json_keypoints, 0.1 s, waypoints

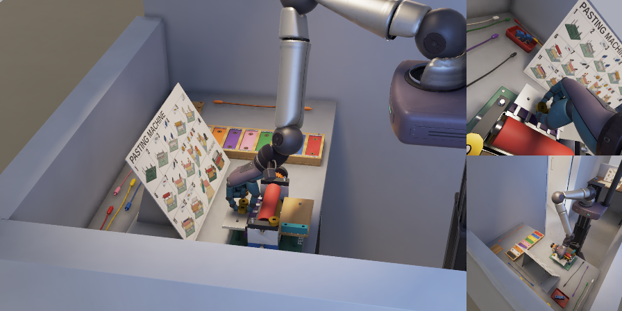R 503 70 93, 0 0 -100, 100 0 0, 10, tips 15 29 124, 15 63 125, 7 43 69, -10 40 61, -21 40 55. Base. Camera 221 1437 1156, 18 -82 -54, -98 -20 -3
{"arm": {"points": [503.3, 69.9, 212.7, 487.9, 70.0, 92.8, 517.5, 70.0, 92.6], "thumb": [15.3, 28.5, 124.0], "index": [15.4, 62.9, 124.9], "middle": [6.6, 43.3, 68.9], "ring": [-10.0, 40.2, 60.9], "little": [-20.8, 39.5, 55.0]}, "base": [0.0, 0.0, 0.000]}

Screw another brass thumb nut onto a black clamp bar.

{"arm": {"points": [490.0, 96.4, 244.3, 479.4, 96.5, 124.4, 499.4, 96.5, 124.3], "thumb": [17.1, 47.2, 118.2], "index": [18.4, 43.9, 118.9], "middle": [6.6, 43.3, 65.9], "ring": [-10.0, 41.2, 58.0], "little": [-20.8, 39.5, 53.1]}, "base": [0.8, 0.2, 0.000]}
